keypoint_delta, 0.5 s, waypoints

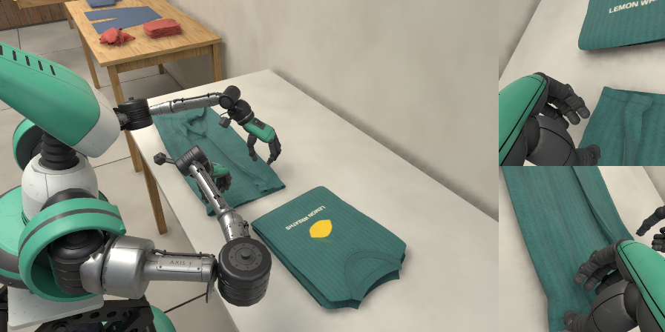R -139 731 843, 0 100 0, 31 0 95, 32, tips 15 23 124, 21 70 126, 4 70 125, -13 71 122, -28 72 110. L 16 714 986, -1 100 0, -96 -1 29, 33, tips 15 -23 124, 21 -70 125, 4 -70 125, -12 -71 122, -28 -73 109. Base. Camera 793, -2 60 80, 100 4 0

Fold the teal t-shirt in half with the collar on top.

R483500521501500501501499501t500500500i500500500m500500500r500500500l500500500 L500499500504501499495501501t500500499i500500500m500500500r500500500l500500500 B504476500
